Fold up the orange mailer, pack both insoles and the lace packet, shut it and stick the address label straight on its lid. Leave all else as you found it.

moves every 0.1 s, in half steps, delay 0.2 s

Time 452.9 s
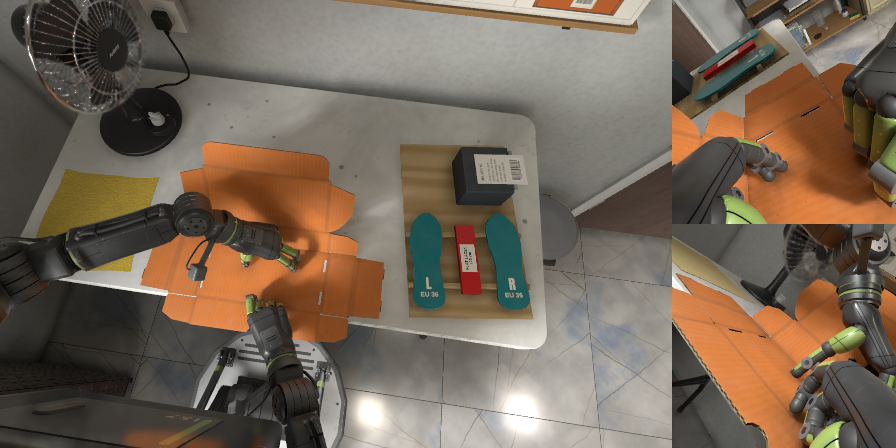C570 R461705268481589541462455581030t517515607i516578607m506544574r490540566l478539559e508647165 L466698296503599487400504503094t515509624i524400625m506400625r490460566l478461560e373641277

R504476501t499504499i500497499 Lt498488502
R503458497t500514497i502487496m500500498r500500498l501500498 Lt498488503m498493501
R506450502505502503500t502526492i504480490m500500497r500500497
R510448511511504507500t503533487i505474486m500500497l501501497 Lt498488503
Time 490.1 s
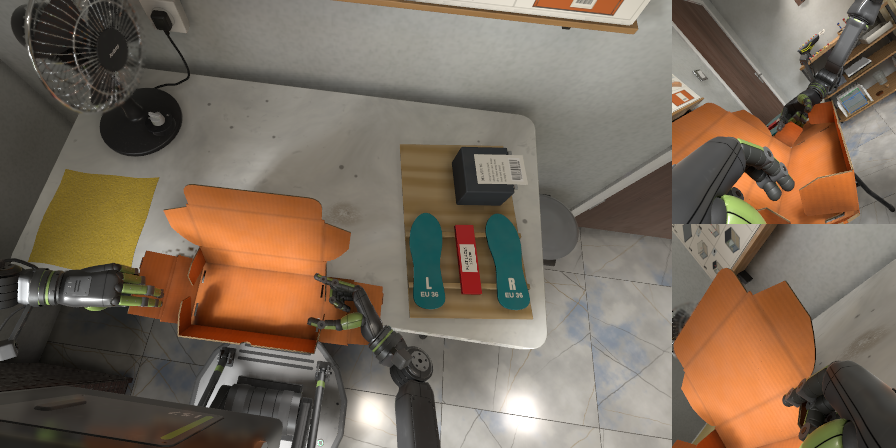C570 R493685273401511513513493599047t521507625i517593627m506543574r490541565l479539559e532649177 L409680274548588502412548496046t515484624i523423625m506423625r490459566l478461560e320594251

R499512496t493504500
R499512496t492504500i498508498
R499512496t492502500
R499514496t492502500
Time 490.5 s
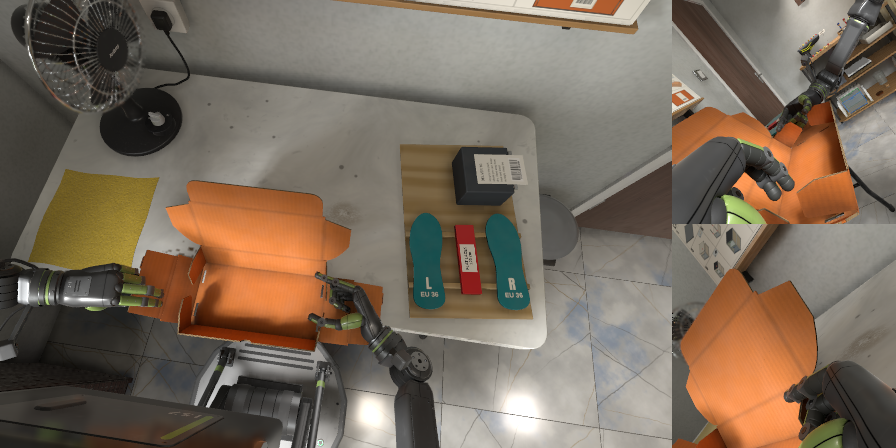C570 R493686272401510513513493599041t523516625i517599626m506543574r490541565l479539559e532650177 L409680274548588502412548496046t515484624i523423625m506423625r490459566l478461560e320594251

R499514496t492501500
R499514496t492501500
R499514496t492501500
R499514496t492500500
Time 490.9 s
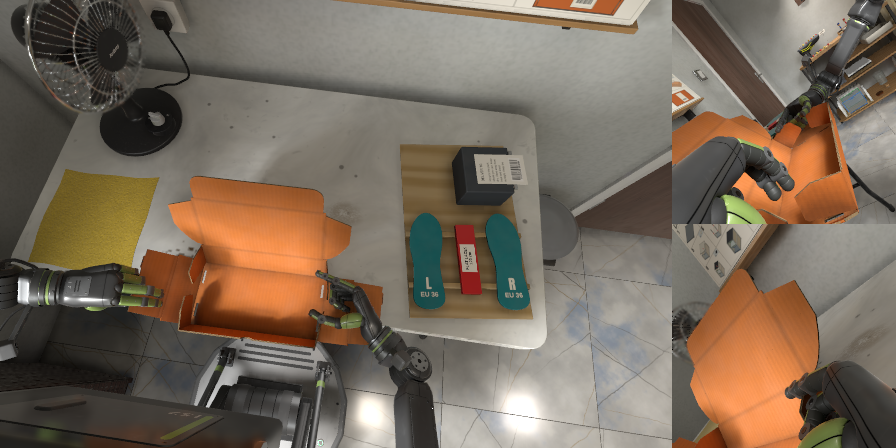C570 R493686272401510513512492599034t523523624i518602625m506543574r490541565l479539559e531650178 L409680274548588502412548496046t515484624i523423625m506423625r490459566l478461560e320594251

R499516496t493500500
Rt493500500
R499516496
R499516496t494499501
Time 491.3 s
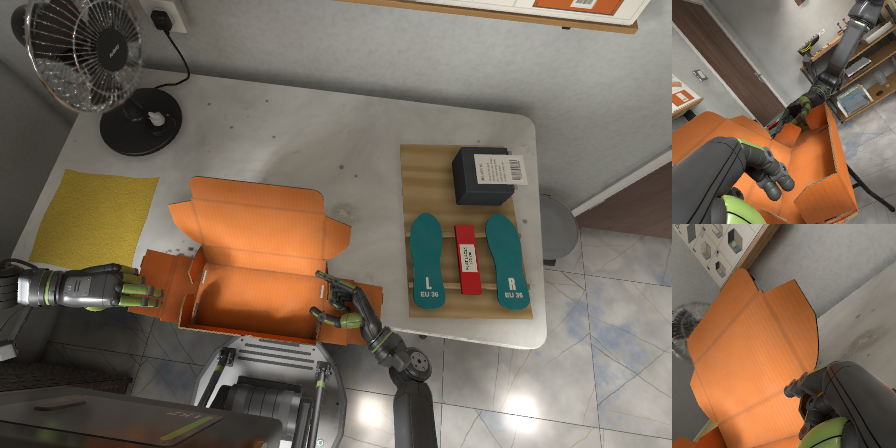C570 R493687272401510513512491599029t521529624i519602625m506543574r490541565l479539559e531650178 L409680273548588502412548496046t515484624i523423625m506423625r490459566l478461560e320594251

R499516496t494498501
R499518496t494498501
Rt494500501
R499518496
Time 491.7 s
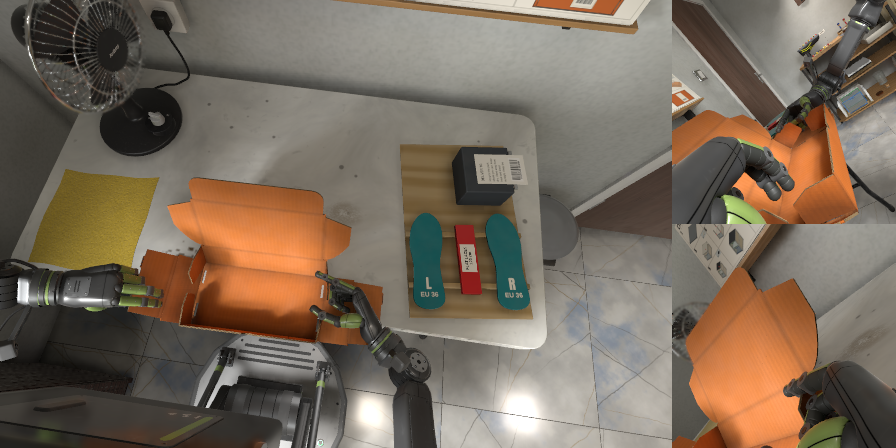C570 R493687272401510513513491599024t521533624i521602625m506543574r490541565l479539559e530650178 L409680273548588502412548496046t515484624i523423625m506423625r490459566l478461560e320594251

Rt495499500
R501520498t495501500
R501520498
R501520498
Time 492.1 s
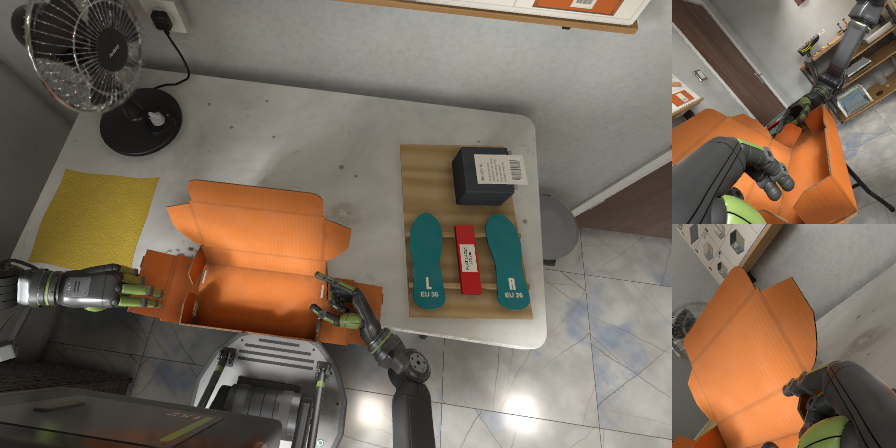C570 R493688272401510514513490599020t520538624i522602625m506543574r490541565l479539559e530651178 L409679273548588502412548496046t515484624i523423625m506423625r490459566l478461560e320594251

R501520498t496499501
R501522498t496499501
Rt496499501
R502522501t496500500
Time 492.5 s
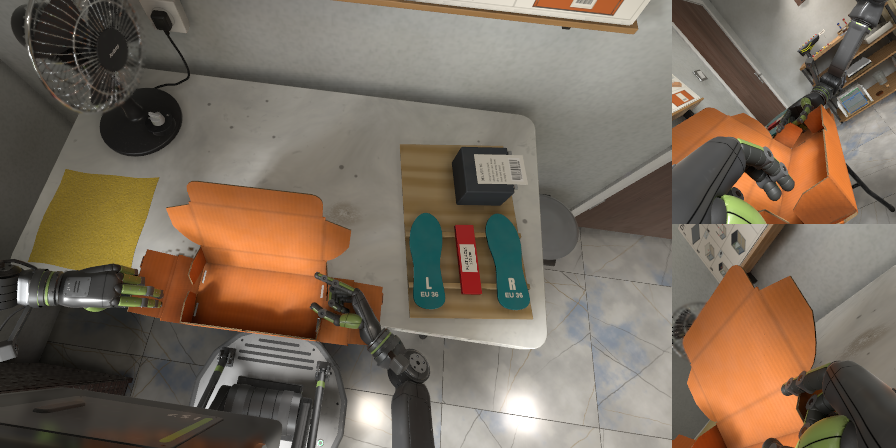C570 R493688271401510514512489599017t519541624i523602626m506543574r490541565l479539559e529651178 L409679273548588502412548496046t515484624i523423625m506423625r490459566l478461560e320594251

R502524501t496501500
hold
hold
Rt497498500i490498500
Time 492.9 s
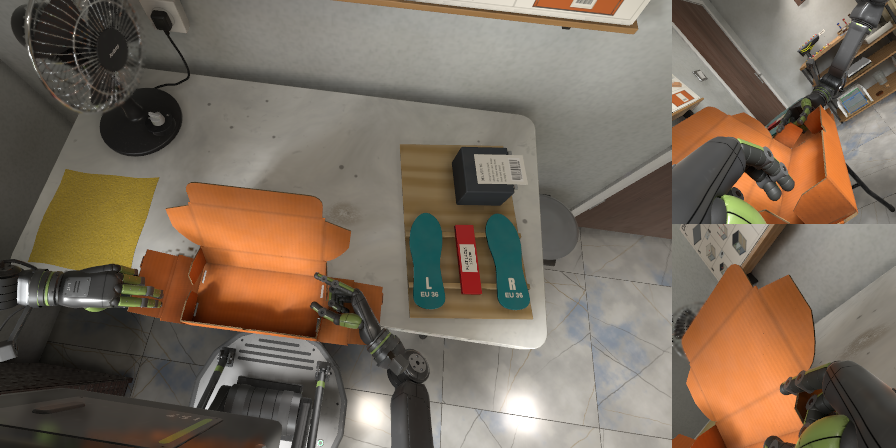C570 R493689271401510514513488599015t518543624i525602626m506543574r490541565l479539559e529651179 L409679273548588502412548496046t515484624i523423625m506423625r490459566l478461560e321594251

Rt498505498i491489502m500500499l500500499
R502520501487500501500t498512495i491481503m500500497r500500497l501500497
R502520499481500501500t499516493i492478502
R502520499476500504500t500511495m500500497
R503518503474500503500i493495499m500500497r500500497l501500498
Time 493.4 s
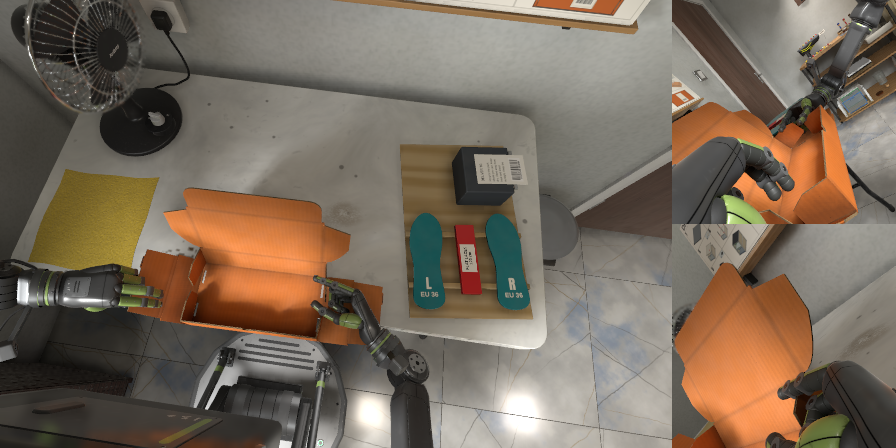C570 R493689271401511514512490599000t517551621i524587629m506543573r490541564l479539557e529651178 L409680273548588502412548496046t515484624i523423625m506423625r490459566l478461560e321594251

R501514502478500505500t498502500i496492497m500500497l500500498
R504514501483500502500i496485493m500500497r500500497l500500498
R504516501m500500497r500500497l500500498
Ri497493496m500500497l500501498
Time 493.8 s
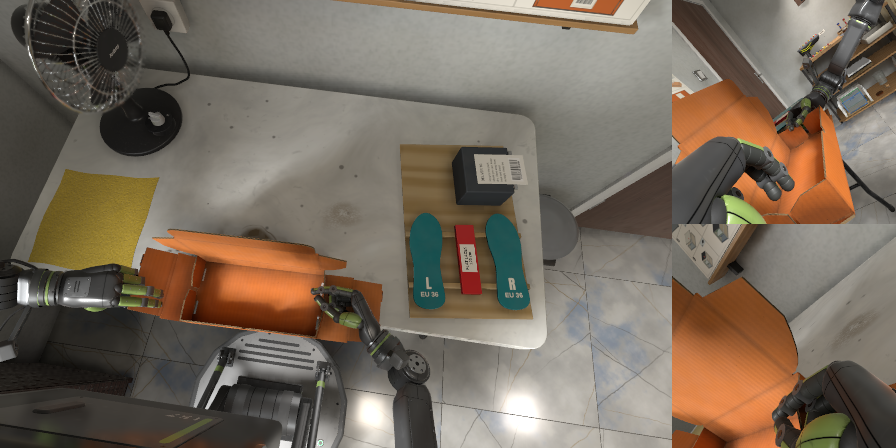C570 R492689271401510512513501599000t518559617i521567627m506544569r490541561l479539555e532649177 L409679273548588503412548496046t515484624i523423625m506423625r490459566l478461560e321594251

Rt500504498m500500497r500501497l500501498
Rm500500497 L498498506t500499500
Rm500500497l500501499 L479494515499508502500t501489499i500504500m500505500r500500499l501500498
Rr499501499l500501499 L461492523501516504500t500499500i500500501m500500501r500501500l500500499
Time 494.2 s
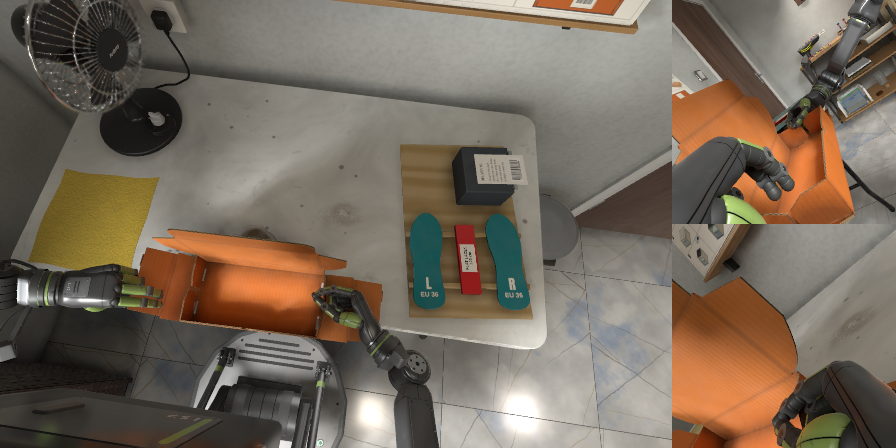C570 R493689271401511512512502599000t517558618i520564625m506544567r491541558l479540552e533649177 L409679273548588502412548496046t515484624i523423625m506423625r490459566l478461560e320594251

Rm500500497 L454492525500520506500t501485497i500507499m500507498r500500498l500500498
Rr499501499l500501499 L453494523498518506500t500504500i500501500m500499500r500500501l500500501
Rr500501499 L451500520498514508500
L454508517500508508500m500497501r500500501
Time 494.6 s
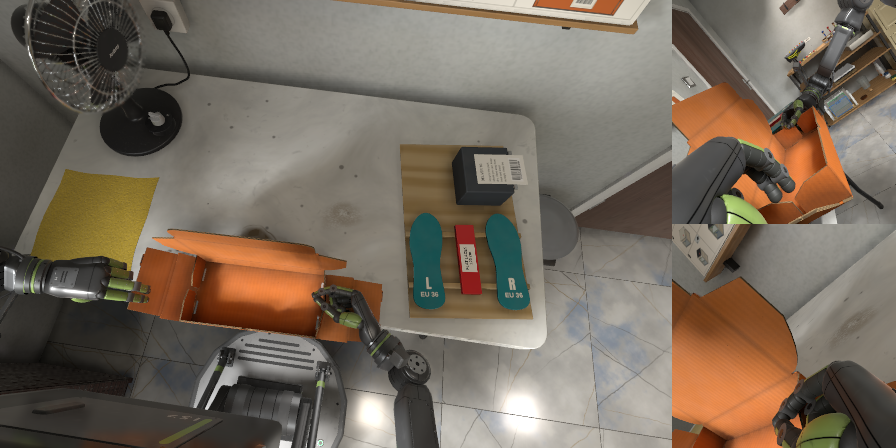C570 R493689271401511512512502599000t517558618i520565625m506545564r490542557l478541551e533649177 L400678277545589498411545506033t515475623i523426625m506427624r490460565l478461559e320591250

L466520512500504506500
L480530507500502506500i500499500
L498538501500500508500
L515534500500500508500
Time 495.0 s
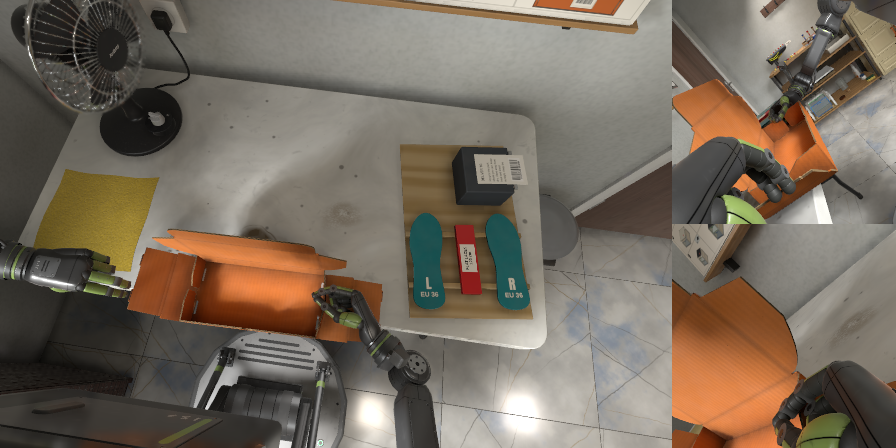C570 R493689271401511512512502599000t517558618i520565625m506545564r490543556l478542551e533649177 L390681280540591495409541511041t515481624i523426625m506425625r490460566l479461560e320592251

L538512498502500509500
L553486495501500513500
L557464495502500515500
L555454496502500517500
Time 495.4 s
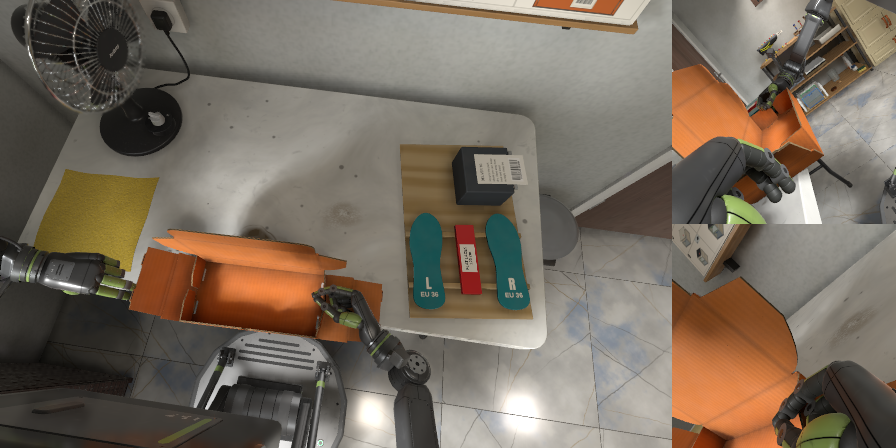C570 R493689271401511512512502599000t517558618i520565625m506545564r490543556l478542551e533649177 L395686279534594496407535511042t515482624i524425625m506425625r490460566l479461560e321593254

L555456494501500519500
L557464495503500521500e510490525
L555476496502500523500e519492544
L552484497502500525500e528494559
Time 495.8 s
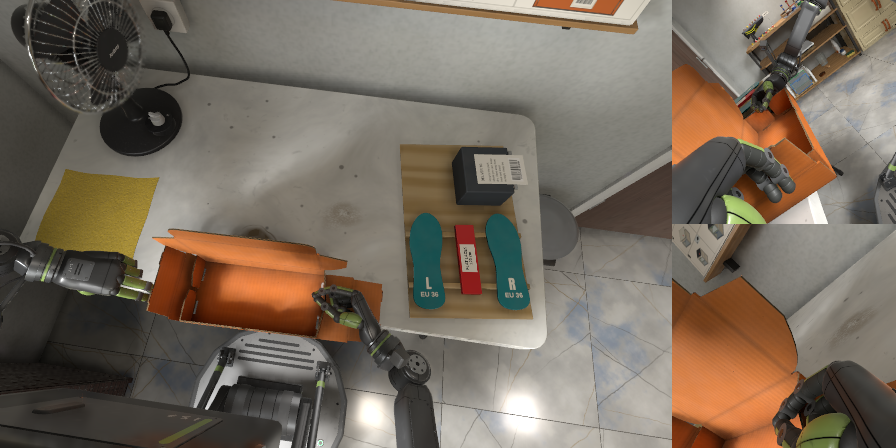C570 R493689271401511512512502599000t517558618i520565625m506545564r490543556l478542551e533649177 L406677277521598497403522512042t515482624i524425625m506425625r490460566l479461560e322590257

L552490497502500523500e538500566
L555498496503500521500e542510567
L554506498502498515500e543526557
L552514499e535540538
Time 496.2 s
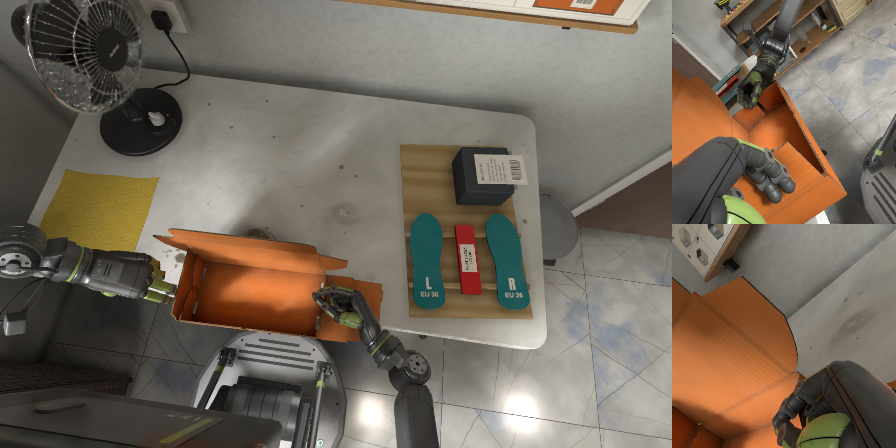C570 R493689271401511512513502599000t517558618i520565625m506545564r490543556l478542551e533649177 L417674276504600499401504513041t515482624i524425625m506427625r490460566l479461560e330590272

L546522498m500495501e527548524
L536530497e521548514
L525538500m500496502e517548505
L514542502i501496501m500496502e510546494
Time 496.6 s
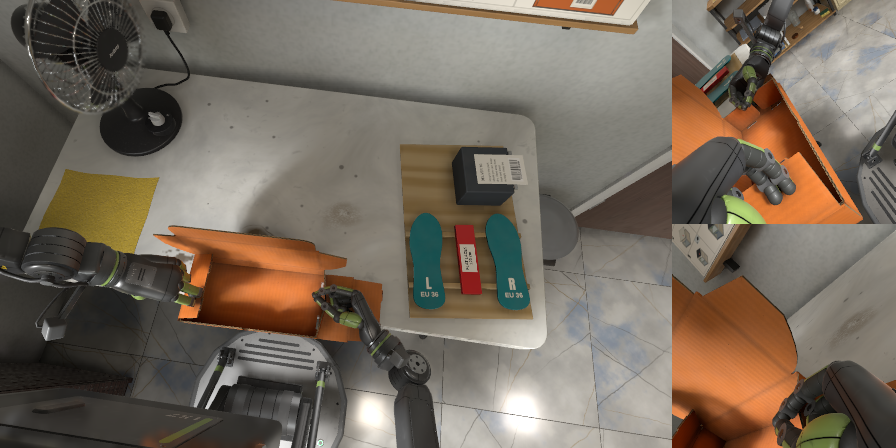C570 R493689271401511512512502599000t517558618i520565625m506545564r490543556l478542551e533649177 L427677275500600500401500512039t515482624i523428625m506427625r490460566l479461560e337599278

L503544503i501496501e505540489
L495544503i500499500m501495501e502534486
L489542503e496528482
L484538506e494520482
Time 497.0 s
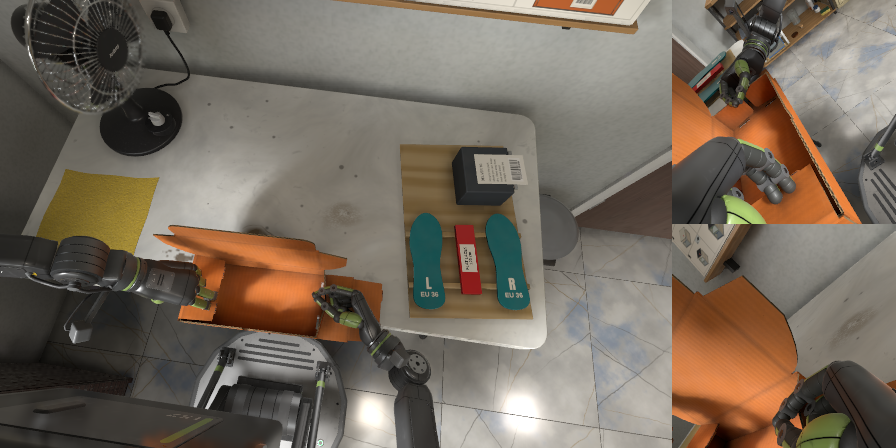C570 R493689271401511512512502599000t517558618i520565625m506545564r490543556l478542551e533649177 L430686275500600500401500512043t515482624i524424626m506425626r490460566l479461560e338608277

L484528506
Li500501500m500501500
Lm499502500
Lm499503499
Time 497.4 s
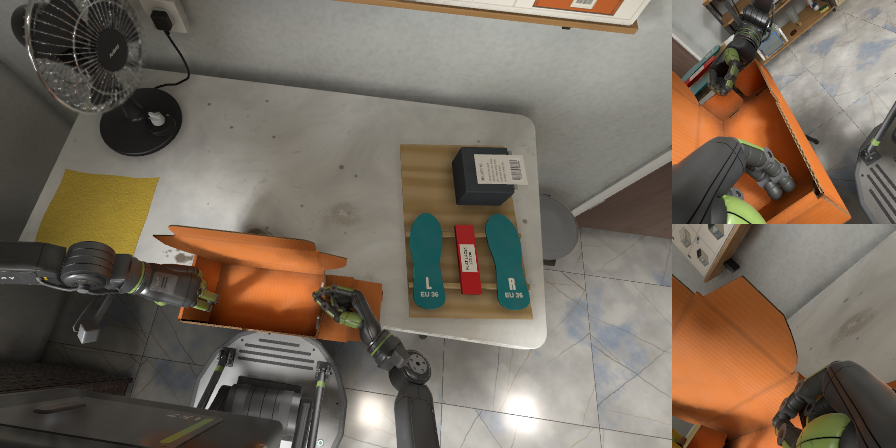C570 R493689271401511512512502599000t517558618i520565625m506545564r490543556l478542551e533649177 L428692275500600500401500512044t515482624i524424625m507421626r490460566l479461560e337610274

Li500500501m499502499
Lt500496500i500499500m500501499
L497502503501500504500
hold
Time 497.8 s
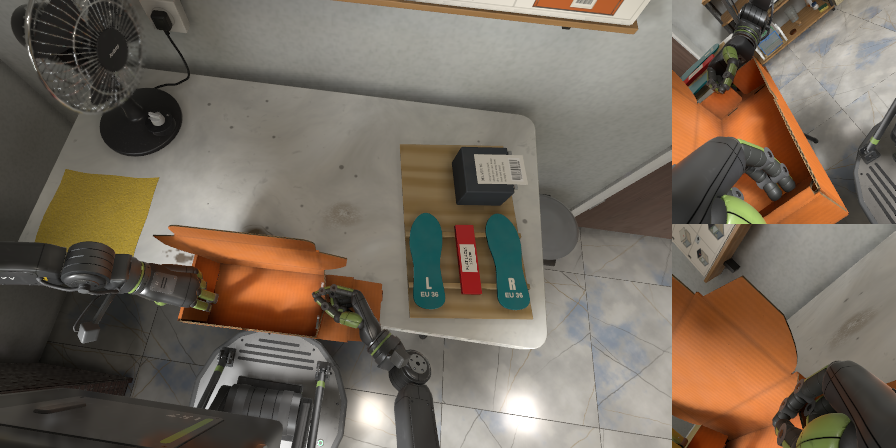C570 R493689271401511512512502599000t517558618i520565625m506545564r490543556l478542551e533649177 L428692275500600500401500512044t515482624i524423626m506423625r490460566l479461560e337610274

L499504502501500504500t500497500m500501500
L499504502499500504500t500497500i499500500m500501500
L499504502499500504500i500500501
L499504502500500506500t500497500i500500501e500512494
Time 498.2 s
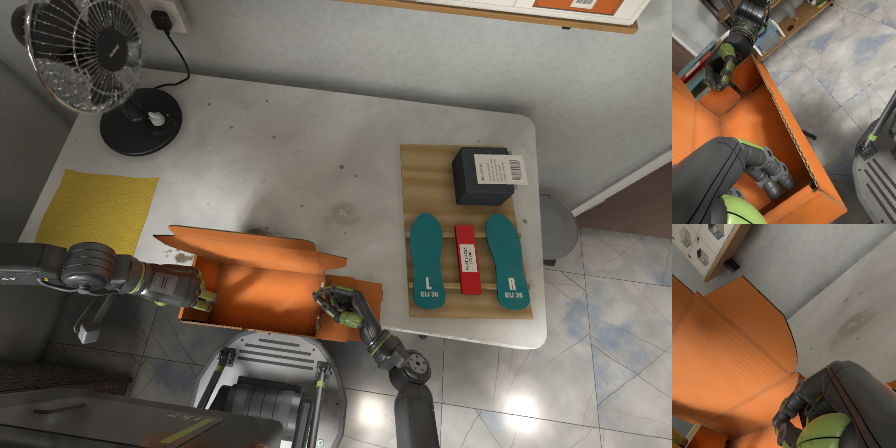C570 R493689271401511512512502599000t517558618i520565625m506545564r490543556l478542551e533649177 L427692275497600501401497512040t515478624i524422625m506422625r490460566l479461560e338611275

Li501500500e499516489
L498504501499500504500t500498500i500501499
L497504503499500504500t500498499i500504499m500503499
L499504502499500504500t500496499i499505499m500504499r500500499l500500498
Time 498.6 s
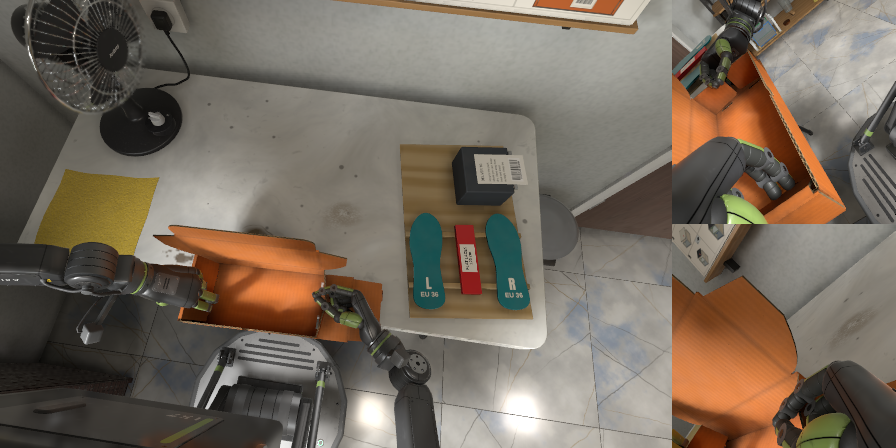C570 R493689271401511512512502599000t517558618i520565625m506545564r490543556l478542551e533649177 L427692275495600501401495512038t515474624i524421626m506422625r490460565l479461560e338613274

hold
Lr500500499
L497502503t500498500i500504500r500500499
Ll501500499
